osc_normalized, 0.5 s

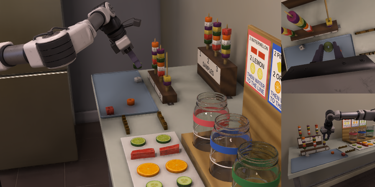R 737 193 153, 49 11 -86, 22 -97 0, 31. Base. Camera 839 -1265 643, -6 92 -39, 100 5 -4

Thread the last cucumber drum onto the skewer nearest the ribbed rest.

[0.417, -0.001, 0.371, 0.000, 0.000, 0.000, 0.52, 0.000, 0.000, 0.000]
